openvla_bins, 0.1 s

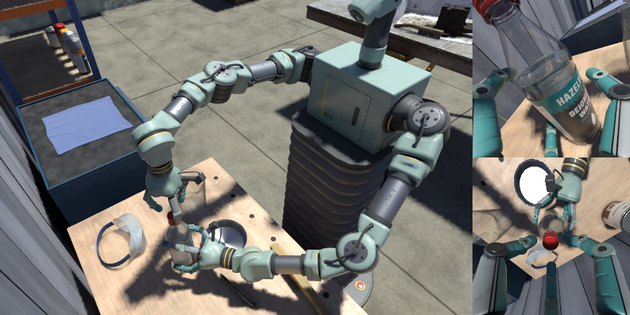R -172 134 872, 4 73 69, -54 59 -60, 54, tips 0 -35 147, 30 18 147, -30 18 147. L -176 266 982, -94 -12 33, 33 -66 68, 121, tips 0 68 146, 60 -35 146, -60 -34 147. Camera 966, -3 -73 -68

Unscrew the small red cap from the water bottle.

127 129 129 127 129 129 97 128 128 128 128 128 128 128 128 128 128 128 128 130 126 130 217 128 128 128 128 128 128 128 128 128
